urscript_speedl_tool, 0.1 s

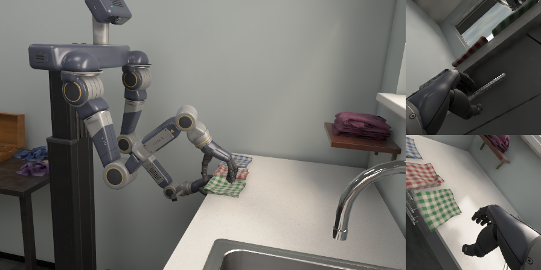R 69 440 1121, 0 100 0, 98 0 19, 65, tips 15 7 124, 21 87 126, 4 86 125, -12 87 122, -28 89 109. L 111 638 1456, 90 35 -25, -33 94 10, 40, tips 15 -19 124, 21 -74 125, 4 -74 125, -13 -75 122, -27 -77 109. Base. Camera 1442, 1 25 97, 100 -5 0

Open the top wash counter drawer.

speedl(in_tool([0.000, 0.000, 0.000, 0.00, 0.00, 0.00]), a=5) # right
rq_move(83) # right
set_thumb([0.000, 0.000, 0.000]) # right
set_index([0.000, 0.000, 0.000]) # right
set_middle([0.000, 0.000, 0.000]) # right
set_ring([0.000, 0.000, 0.000]) # right
set_little([0.000, 0.000, 0.000]) # right
speedl(in_tool([0.000, 0.000, 0.000, 0.00, 0.00, 0.00]), a=5) # left
rq_move(167) # left
set_thumb([0.002, -0.045, 0.003]) # left
set_index([0.000, 0.044, 0.000]) # left
set_middle([0.000, 0.045, 0.000]) # left
set_ring([0.000, 0.058, 0.000]) # left
set_little([0.000, 0.060, 0.000]) # left
set_base([0.000, 0.000, 0.00])
